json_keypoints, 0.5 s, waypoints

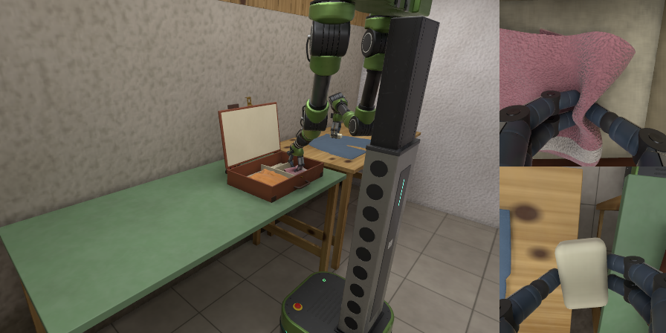R 385 -535 202, -1 0 -100, -18 98 0, 41, tips 0 -29 145, 12 29 147, -12 30 146. L 455 -211 38, 0 0 -100, 99 -12 -1, 4, tips 0 10 142, 12 -11 144, -12 -11 144. Base. Camera -458 1186 665, 63 -69 -35, -73 -68 2
{"right": {"points": [385.4, -535.1, 321.7, 390.0, -565.1, 201.7, 379.2, -505.0, 201.8], "thumb": [0.0, -28.6, 144.9], "index": [11.5, 29.5, 146.7], "middle": [-11.5, 29.6, 146.3]}, "left": {"points": [456.0, -211.6, 157.7, 467.1, -212.6, 37.6, 443.7, -209.7, 37.8], "thumb": [0.0, 10.1, 141.8], "index": [11.5, -10.6, 144.3], "middle": [-11.5, -10.6, 144.3]}, "base": [0.0, 0.0, 0.000]}

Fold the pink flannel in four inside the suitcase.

{"right": {"points": [385.9, -534.7, 321.4, 389.4, -557.7, 201.4, 380.9, -512.2, 201.4], "thumb": [0.0, -17.6, 142.0], "index": [11.5, 19.5, 143.7], "middle": [-11.5, 19.9, 144.4]}, "left": {"points": [455.7, -211.6, 171.7, 465.3, -212.3, 51.7, 445.4, -209.9, 51.7], "thumb": [0.0, -12.9, 128.8], "index": [11.5, 7.8, 136.0], "middle": [-11.5, 8.0, 135.1]}, "base": [0.1, -0.1, 0.000]}
